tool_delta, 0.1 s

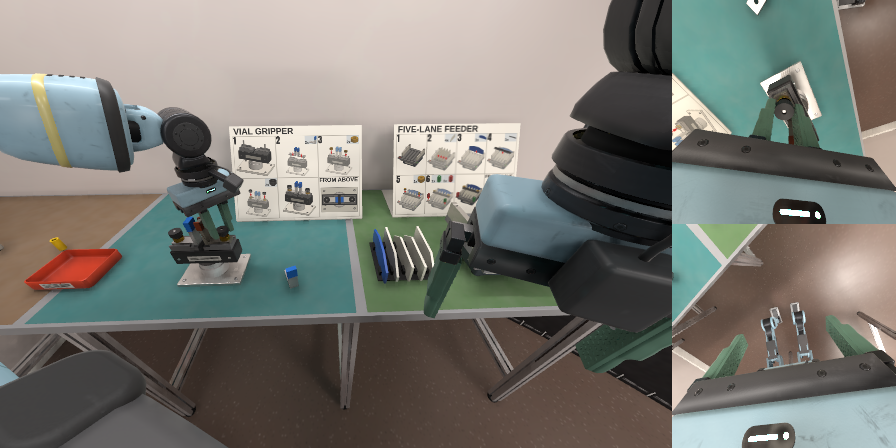R 147 185 100, 0 100 0, 93 0 -37, 110. L -257 314 391, 0 100 0, -61 0 -79, 25. Base. Camera 1270, 0 61 79, 100 0 0

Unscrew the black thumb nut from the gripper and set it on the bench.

R500500500 L501501501500500445475 B500500500
